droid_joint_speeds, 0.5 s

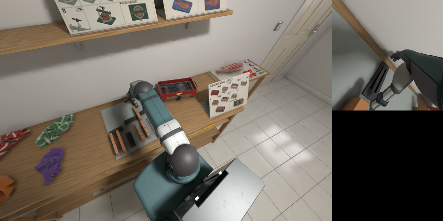R joints 8 75 62 4 -5, 780 -94 51, 2 -6 -100, 100 -7 3, 96, tips 15 -27 114, 21 121 115, 4 122 116. Torso joints 793. Base. Head -38 53. Camera -2 127 896, 47 -37 -80, -62 -79 0

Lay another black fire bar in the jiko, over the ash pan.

[0.00, 0.12, -0.07, -0.06, 0.05, 0.00, -0.001, -0.005, -0.003, 0.000, 0.007, -0.004, 0.000, 0.003, -0.004, 0.000, 0.000, 0.000, 0.000, 0.00, 0.00]
